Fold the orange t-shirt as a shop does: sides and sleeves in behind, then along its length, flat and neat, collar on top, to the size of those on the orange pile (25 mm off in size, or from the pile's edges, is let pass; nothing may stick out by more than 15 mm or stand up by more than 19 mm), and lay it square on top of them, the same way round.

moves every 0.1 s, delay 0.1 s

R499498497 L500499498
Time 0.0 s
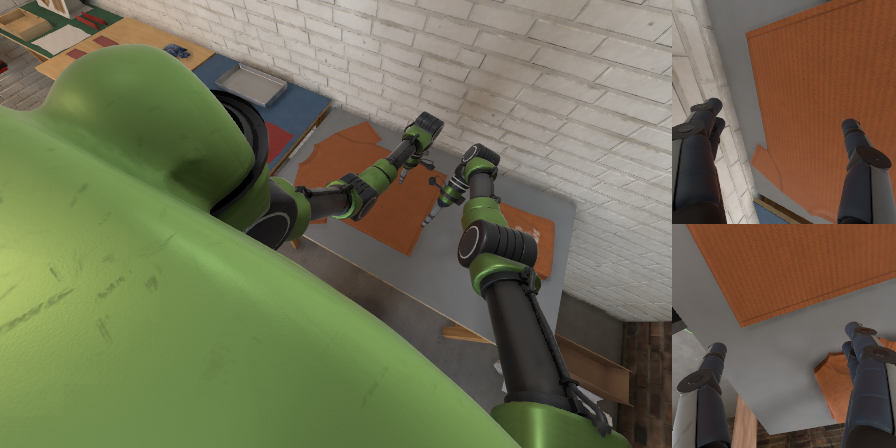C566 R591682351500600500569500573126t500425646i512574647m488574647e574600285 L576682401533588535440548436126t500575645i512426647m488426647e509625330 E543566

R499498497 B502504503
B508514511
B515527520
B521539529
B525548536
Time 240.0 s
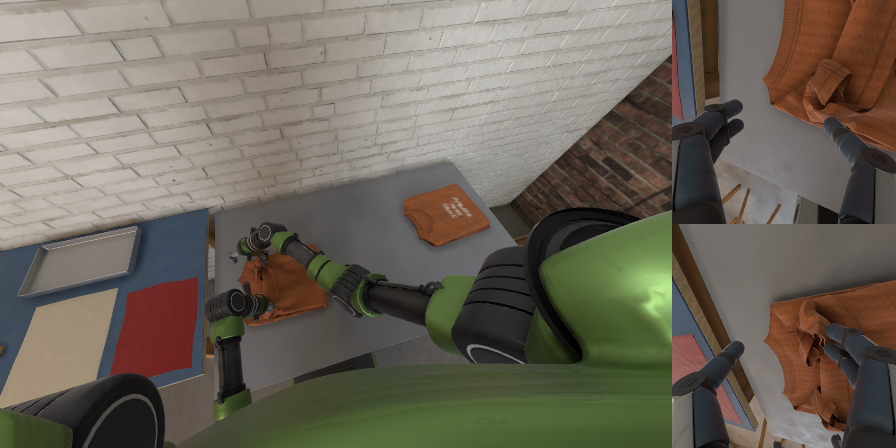C558 R408711339469595496594531514090t500446646i512553647m488553647e507643291 L422710288469595497588530538089t500554646i512447647m488447646e448651200 E485558

R501499499
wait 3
R502500499501500500500 L502499500
R503501499t500504500i500497500m500497500 L504499501
R504502500t500503500 L507499502
R505503500501499499500t500504500i500496500m500496500 L509500504
R505503501t500504500i500496500m500496500 L510500505
R505503501501500498500t500504500i500496500m500496500 L511500506
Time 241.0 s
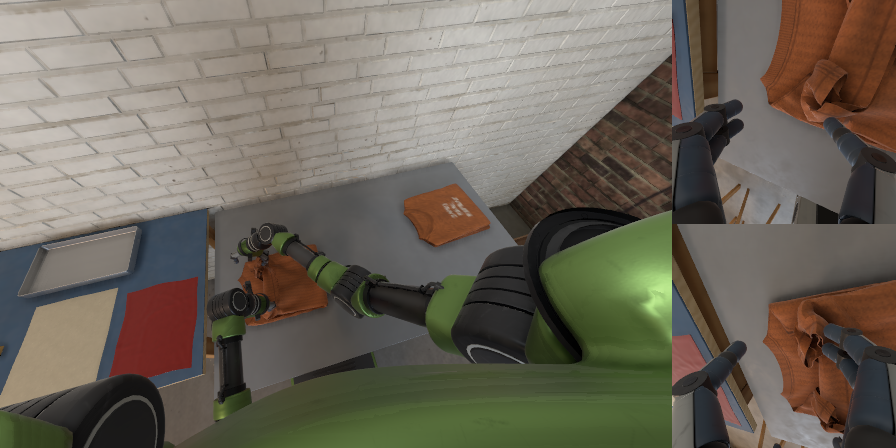C558 R409711339469595497594531515084t500449646i512551647m488550647e508643290 L423710288469595497588530538089t500554646i512447647m488447646e447651200 E485558

R505502501t500505500i500496500m500495500 L512500507
R505502501t500505500i500496500m500495500 L512500507
R505502501501500499500t500505500i500495500m500495500 L512501508
R505502501t500505500i500495500m500495500 L512501508
R505502501500500498500t500505500i500495500m500495500 L511501508501500501500
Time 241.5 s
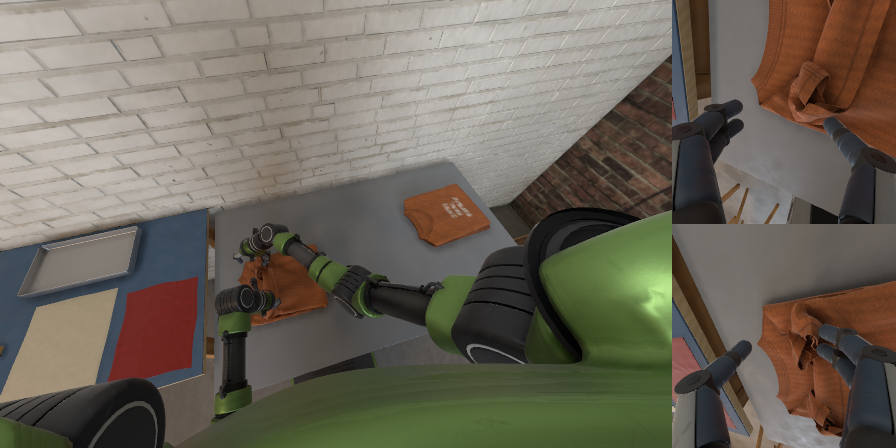C558 R410713340471596498595529515072t500456646i512545647m488544647e508644290 L427711291469595497587530538089t500554646i512447647m488447646e444652201 E485558

R505502500500500498500t500505500i500495500m500495500 L511501508
R504501500t500505500i500495500m500495500 L511502509
R504502500501500499500t500505500i500495500m500495500 L512504510
R504502501501500499500t500505500i500495500m500495500 L511505511
R504502501501500498500t500505500i500495500m500495500 L510506510
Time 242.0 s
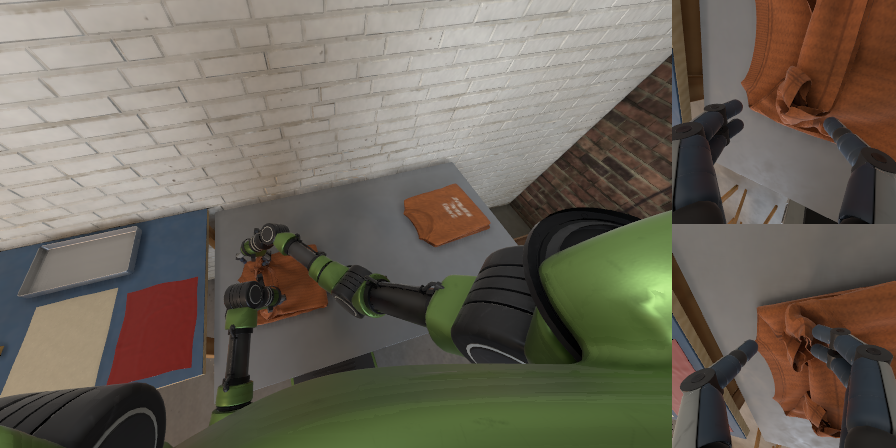C558 R412714340473596498595527515058t500463646i512538647m488537647e508644290 L431712295468595497587531538089t500554646i512447647m488447646e441652204 E485558

R504502501t500505500i500495500m500495500 L508507509
R504501500t500505500i500495500m500495500 L506508507
R504502500500500499500t500505500i500495500m500495500 L504509505
R504502499500500499500t500505500i500495500m500494500 L502510503
R504502499500500498500t500505500i500494500m500494500 L500510502
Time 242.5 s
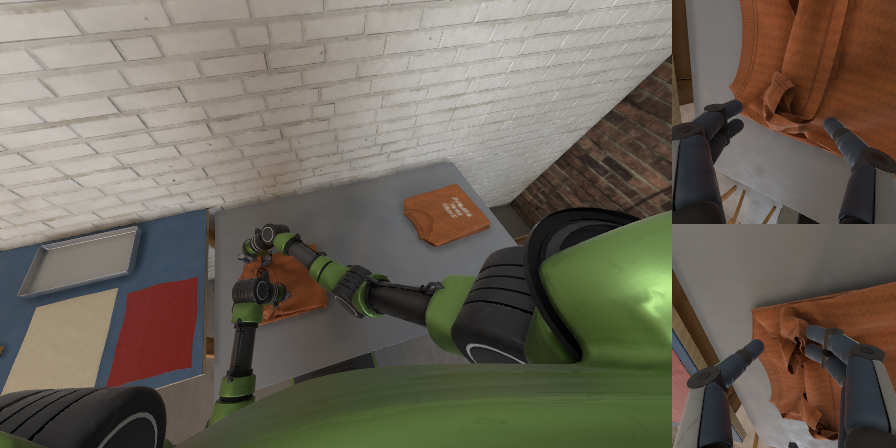C558 R413715340475597499596525515044t500470646i512532647m488530647e509644290 L434715298468595497587531538089t500554646i512447647m488447646e440653207 E485558

Rt500506500i500494500m500494500 L499510501
R503501500501500498500i500494500m500494500 L499509500
R503501500t500506500i500494500m500494500 L499507499
R503501500i500494500m500495500
R503501499500500499500t500503499i500497499m500498499
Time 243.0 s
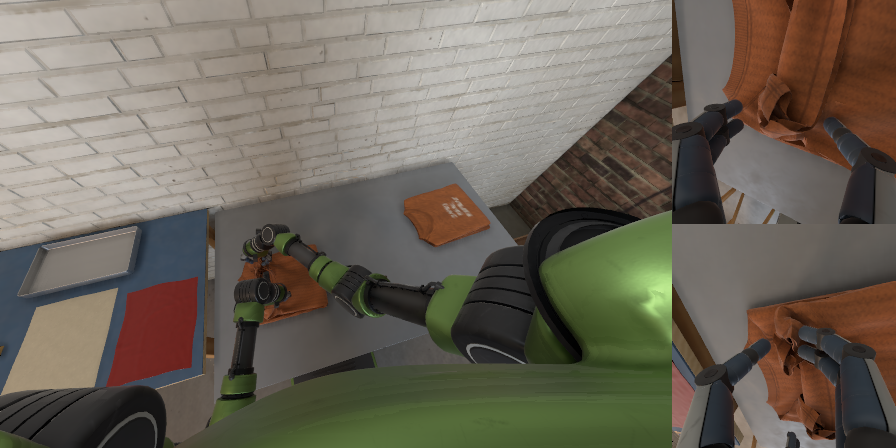C558 R414716341477597500596522515029t500477646i512523647m488522647e508644290 L433719299468595497587530538089t500554646i512447647m488447646e440654208 E485558

R503500499500500498500t500508497i500494498m500494498
R504500499t500505500i500494500m500495500
R504500500501500498500i500496501
Rt500502502i500497501m500497501
R504500499t500504500i500495500m500495500
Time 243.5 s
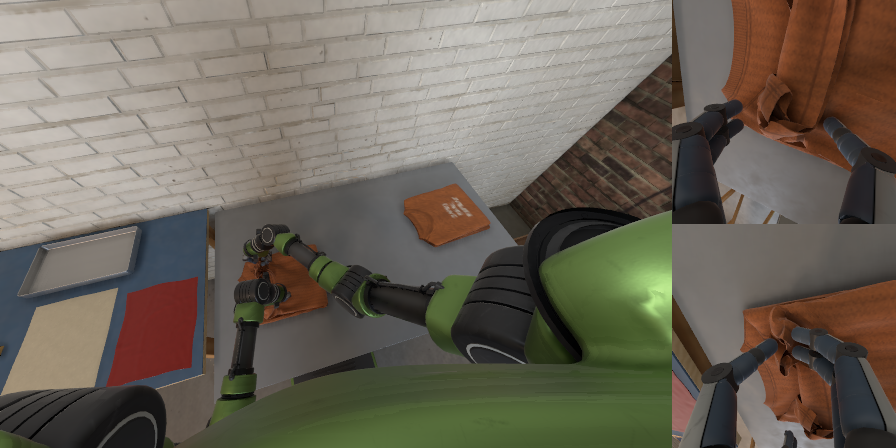C558 R415716341479598500597520515014t500484645i512516647m488516646e508644290 L433719299468595497587530538089t500554646i512447647m488447646e440654208 E485558

R504500499500500499500t500502499i500497499m500498499
Rt500507497i500493498m500494498
R503500500501500498500t500504500i500495500m500495500
Rm500497501
Rt500501502i500497501m500497501
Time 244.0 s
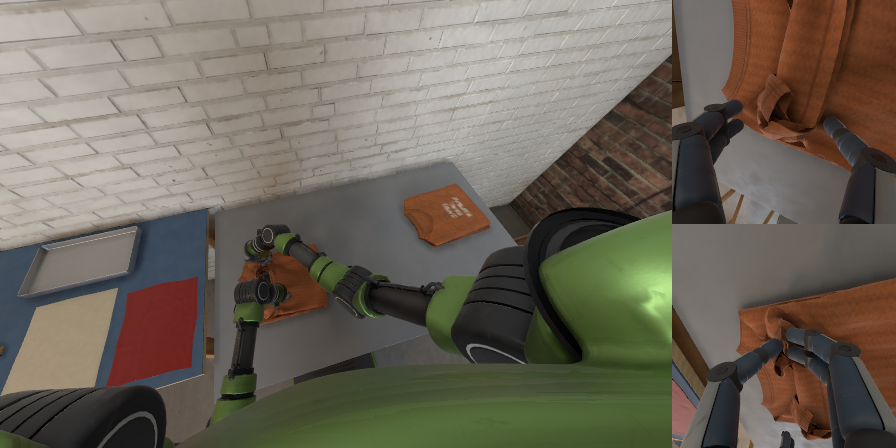C558 R416717341481598500597519515003t500490644i512510646m488510646e509644290 L433719299468595497587530538089t500554646i512447647m488447646e440654208 E485558

R501499499500500500500t500503501i500495500m500496500
Rt500505500i500495500m500495500
Rt500506500i500494500m500495500
Rt500507499i500493499m500495500
Rt500504498i500495498m500498499
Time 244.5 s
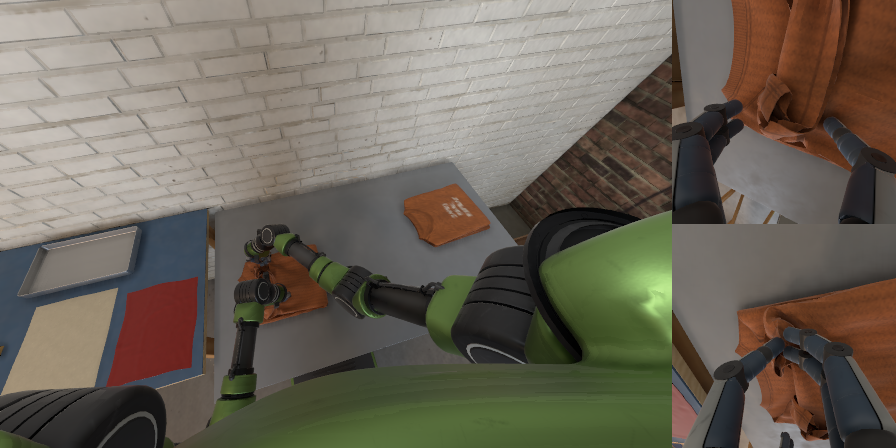C558 R416717341482598501597518516000t500492646i512508648m488505647e509644290 L433719299468595497587530538089t500554646i512447647m488447646e440654208 E485558

Rt500510495i500489495m500493497
Rt500516492i500485493m500489495
Rt500518491i500483492m500488494
hold
hold
Rm500490495
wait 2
L500500499
R500499500 L499500499
R499499500 L497501499
R498499499 L495501498500500499500
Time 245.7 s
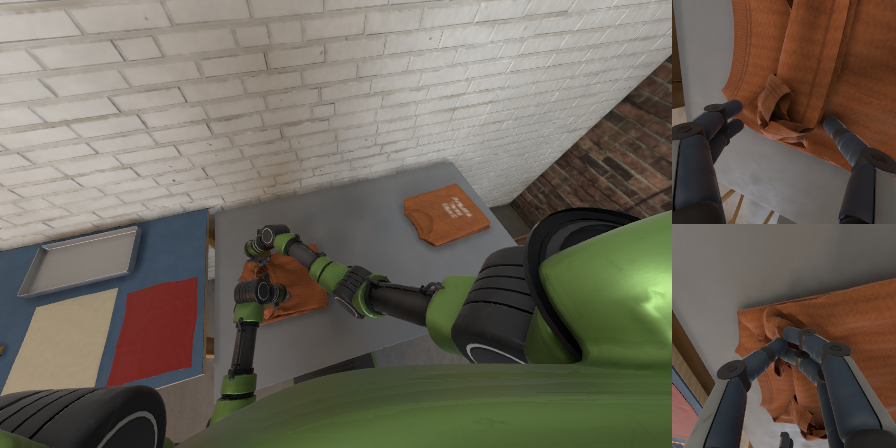C558 R416717341482598501597518516000t500496646i512507648m488501646e509644290 L433719299468595497587530538089t500554646i512447647m488447646e440654208 E485558

R497499499 L493501497
R496499499 L492501497
R496499499 L492500497
R495499499500500499500 L491500497
R495499499501500498500 L491499496
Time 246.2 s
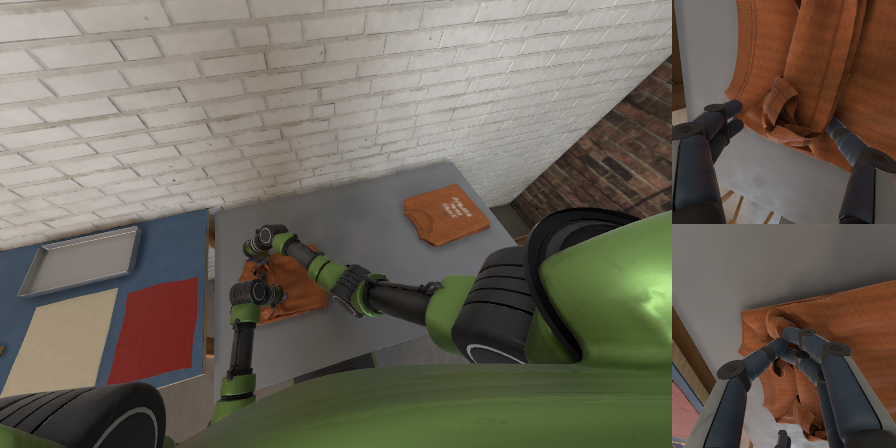C558 R415717341482598501597518516000t500496646i512507648m488501646e507643291 L430720298469595497588529538089t500554646i512447647m488447646e441654208 E485558

R494499499501500497500 L491498496
R494499499 L491497496t500501500
R494499499501500497500 L492496496
R494500499501500497500 L493495496
R494500499501500497500 L493494496
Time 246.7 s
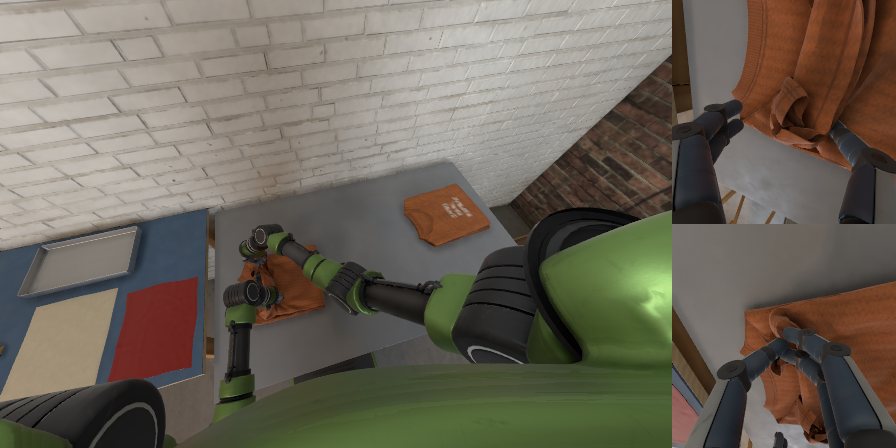C558 R412717341485599501598515516000t500496646i512507648m488501646e504641292 L427719297469595497588529538090t500555646i512447647m488447646e443653207 E485558

R494500499501500497500 L494493496t500499500
R495500499501500497500 L494492496
R495500499501500497500 L494492496
R495500500501500497500 L494492496
R495501499 L494493496
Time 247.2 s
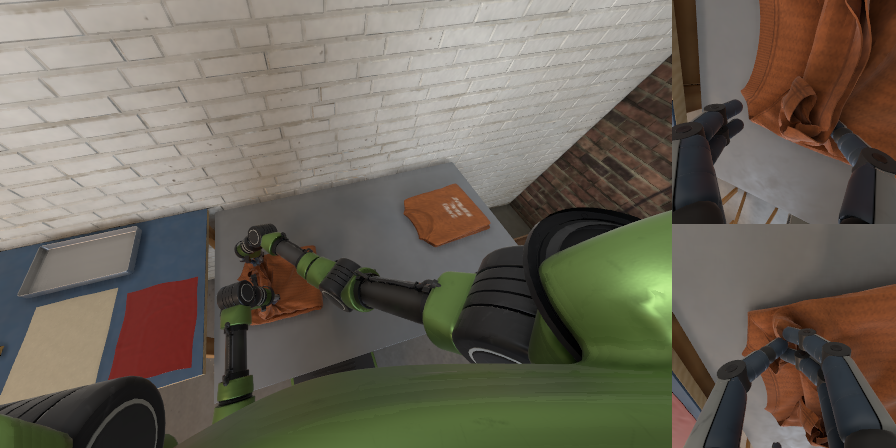C558 R410717341489599503598510516000t500496646i512507648m488501646e500638293 L424717296469595497588529538090t500555646i512447647m488447646e444653206 E485558

R495501499501500498500 L493493497t500499500
R495500499501500498500 L493493497
R496500499501500497500 L493493496
R496500499 L493494496t500499500
R496500499501500498500 L494495497
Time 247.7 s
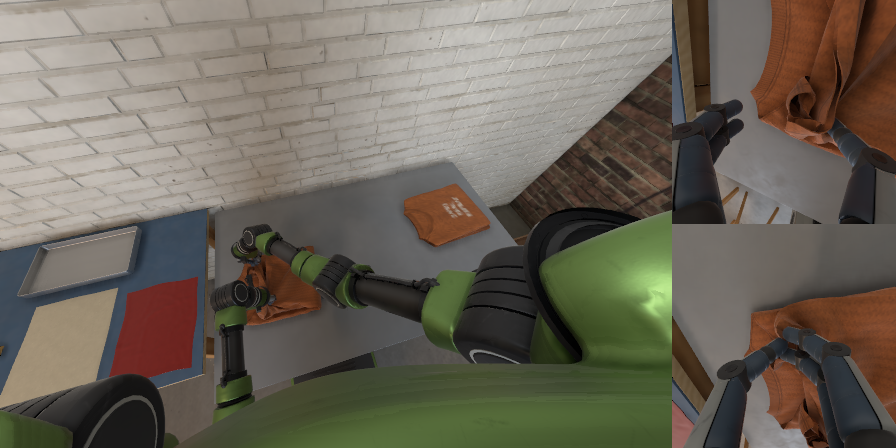C558 R408718341493600504598507516000t500496646i512507648m488501646e496635294 L421714295469595497588529538090t500554646i512447647m488447646e446653206 E485558

R497501499 L495496497
R498501500500500499500 L496496498
R499500500500500499500
hold
hold
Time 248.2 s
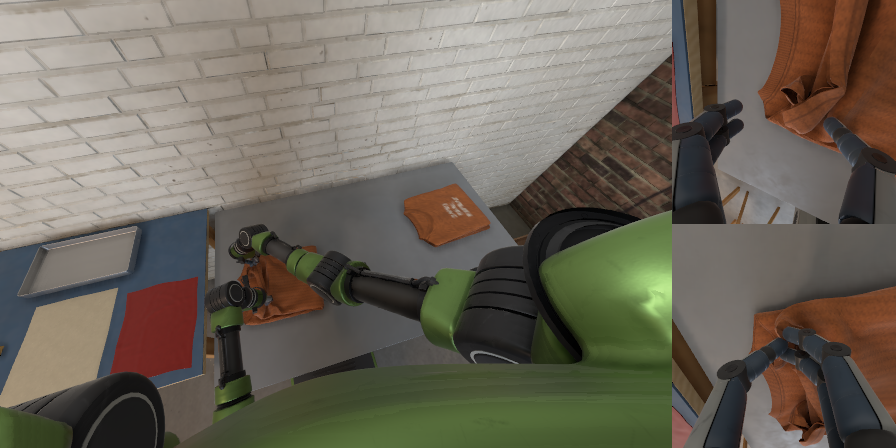C558 R406718341495600504599505516000t500496646i512507648m488501646e493633296 L419713294469595497588529538089t500554645i512447647m488447646e447653206 E485558

hold
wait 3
L503499500
L504498500
L507497501
L509496502
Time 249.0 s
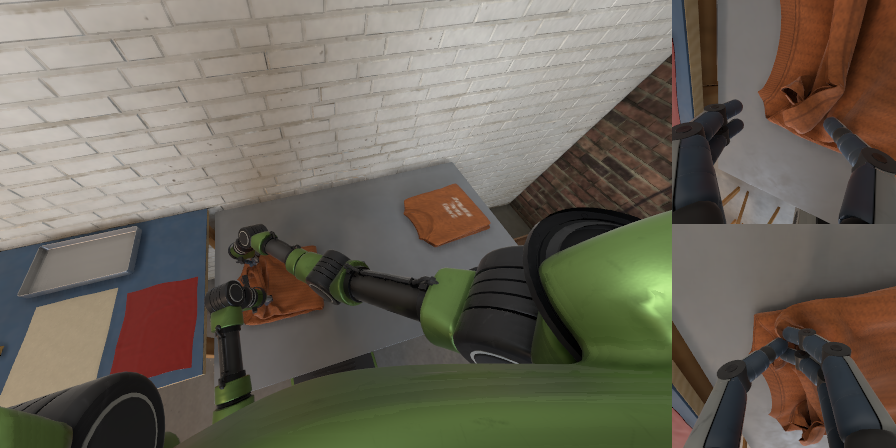C558 R406719341495600504599504516000t500496646i512507648m488501646e493632296 L419712294469595497588530538089t500554645i512447647m488447646e447653206 E485558

L511496504
L512496506499500500500
L512497507
L511498507
L510499508
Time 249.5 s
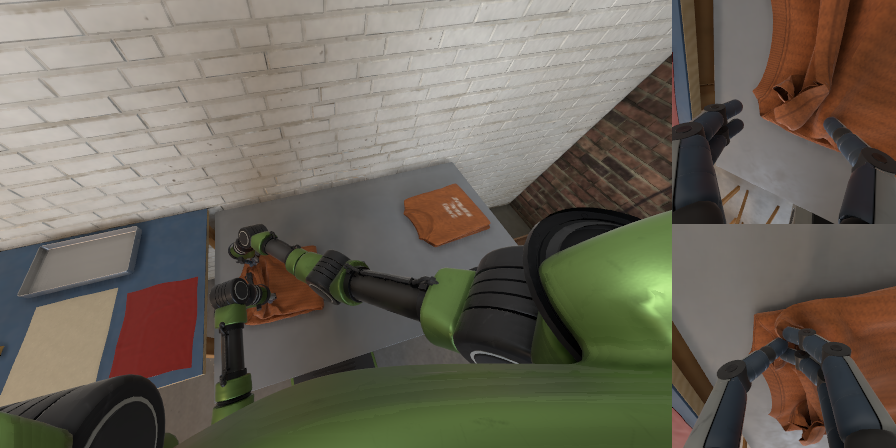C558 R406718341495600504599504516000t500496646i512507648m488501646e493632296 L422711296469595497588530538089t500554645i512447647m488447646e445653207 E485558

L508499510
L507500511
L506500510
L504501508
L503500507
